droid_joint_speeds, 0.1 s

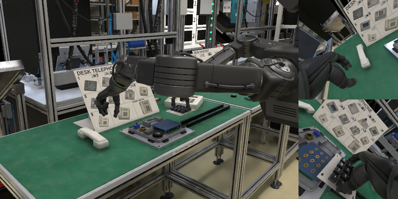R joints 99 19 -112 104 55 -70 97, 532 -5 99, 0 0 -100, 100 -2 0, 67, tips 13 0 104, 20 79 106, 5 79 105, -8 34 48, -18 34 43. L joints 121 74 -124 104 70 -58 52, 542 400 171, -1 -2 -100, -97 -26 1, 31, tips 13 -17 104, 20 -61 105, 5 -62 105, -8 -34 56, -18 -33 50. Torso joints 758. Base. Camera -203 983 506, 66 -70 -29, -73 -69 0

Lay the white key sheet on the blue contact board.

[0.05, -0.66, -0.06, -0.56, 0.26, 0.06, 0.08, 0.35, 0.000, 0.000, 0.000, 0.000, 0.000, 0.000, 0.000, 0.000, 0.000, 0.000, 0.000, 0.000, 0.000, 0.000, 0.000, 0.00, -0.01, 0.00, 0.00, 0.00, -0.01, 0.01, 0.61, 0.000, 0.000, 0.000, 0.000, 0.000, 0.000, 0.000, 0.000, 0.000, 0.000, 0.000, 0.000, 0.000, 0.000, 0.000, -0.001, 0.000, 0.000, 0.00]
